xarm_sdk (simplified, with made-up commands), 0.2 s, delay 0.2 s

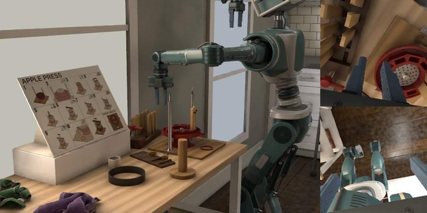R 313 -161 524, 0 0 -100, 0 -100 0, 110. L 426 451 187, -1 -1 -100, -95 -30 1, 24. Base. Camera -605 2162 601, 51 -84 -21, -86 -52 0
right.set_servo_cartesian([313.2, -161.0, 523.6, 180.0, 0.0, 0.1])
right.set_gripper_position(850)
left.set_servo_cartesian([425.6, 450.7, 186.7, 179.2, -0.1, -72.4])
left.set_gripper_position(185)
base.move(0.0, 0.0, 0.0)

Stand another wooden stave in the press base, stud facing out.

right.set_servo_cartesian([313.3, -161.2, 523.1, 180.0, 0.0, 0.0])
left.set_servo_cartesian([486.1, 450.8, 162.3, 179.7, 0.3, -78.9])
base.move(-0.1, 0.0, 0.0)
